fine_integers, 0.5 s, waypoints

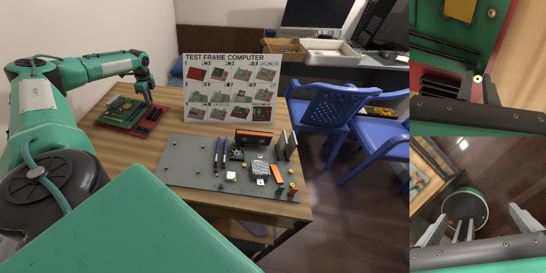R 442 -235 284, 0 0 -100, 0 -100 0, 110. L 503 741 44, 0 0 -100, 88 48 0, 18. Base. Head 40 47. Camera 115 53 579, 52 44 -73, 64 -77 0
44166,-23502,28360,31410,-2,-36,11000,50274,74098,4445,-16026,-27009,76,1824,0,0,0,6970,8218

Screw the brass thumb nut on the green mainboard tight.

44157,-23499,28379,31419,2,-21,11000,50250,74120,4421,-17927,-25816,-5,1254,0,6,1,6968,8218
